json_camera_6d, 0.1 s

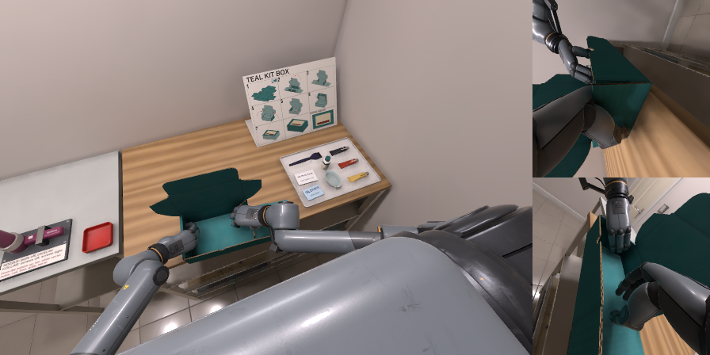R -75 167 766, -13 39 91, -96 -27 -2, 28, tips 17 24 123, 25 68 125, 6 70 125, -15 69 121. L -275 198 755, -24 -15 96, -95 24 -20, 4, tips 15 -35 123, 24 -55 124, 6 -56 124, -13 -56 121. Base. Camera 1613, 0 -55 -84
{"right": {"position": [-0.075, 0.167, 0.766], "rotation": [-0.234, 0.880, -0.414, -0.964, -0.267, -0.022], "gripper": 0.028, "thumb": [0.017, 0.024, 0.123], "index": [0.025, 0.068, 0.125], "middle": [0.006, 0.070, 0.125], "ring": [-0.015, 0.069, 0.121]}, "left": {"position": [-0.275, 0.198, 0.755], "rotation": [0.204, 0.957, 0.204, -0.949, 0.245, -0.197], "gripper": 0.004, "thumb": [0.015, -0.035, 0.123], "index": [0.024, -0.055, 0.124], "middle": [0.006, -0.056, 0.124], "ring": [-0.013, -0.056, 0.121]}, "base": [0.000, 0.000, 0.000]}

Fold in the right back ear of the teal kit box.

{"right": {"position": [-0.080, 0.166, 0.767], "rotation": [-0.227, 0.881, -0.416, -0.966, -0.259, -0.021], "gripper": 0.029, "thumb": [0.017, 0.024, 0.123], "index": [0.026, 0.069, 0.124], "middle": [0.006, 0.069, 0.124], "ring": [-0.015, 0.070, 0.121]}, "left": {"position": [-0.277, 0.203, 0.763], "rotation": [0.197, 0.955, 0.223, -0.950, 0.242, -0.195], "gripper": 0.000, "thumb": [0.020, -0.060, 0.112], "index": [0.023, -0.041, 0.118], "middle": [0.006, -0.048, 0.121], "ring": [-0.013, -0.053, 0.120]}, "base": [0.000, 0.000, 0.000]}
